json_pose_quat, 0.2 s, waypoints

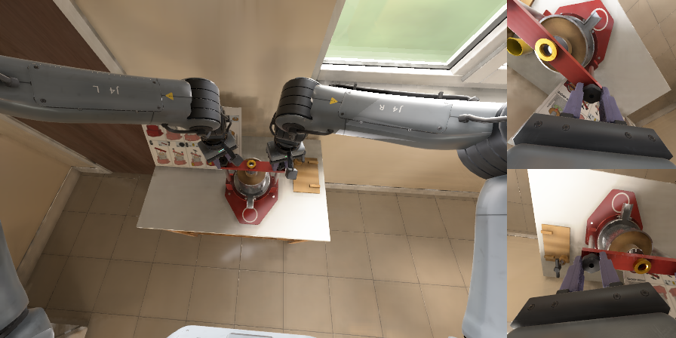R 482 -66 261, 0 0 -100, -31 95 0, 31. L 483 125 262, 0 0 -100, -59 80 0, 31. Base. Head 4 66. Camera 220 4 802, 41 3 -91, 7 -100 0
{"right": {"position": [0.482, -0.066, 0.261], "rotation": [0.000, 0.156, -0.988, 0.001], "gripper": 0.031}, "left": {"position": [0.483, 0.125, 0.262], "rotation": [0.000, -0.313, 0.950, 0.001], "gripper": 0.031}, "base": [0.000, 0.000, 0.000], "head": [0.070, 1.151]}

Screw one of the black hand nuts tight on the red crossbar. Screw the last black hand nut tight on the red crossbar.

{"right": {"position": [0.482, -0.066, 0.260], "rotation": [0.000, 0.071, -0.997, 0.001], "gripper": 0.000}, "left": {"position": [0.481, 0.125, 0.261], "rotation": [0.000, -0.231, 0.973, 0.001], "gripper": 0.000}}
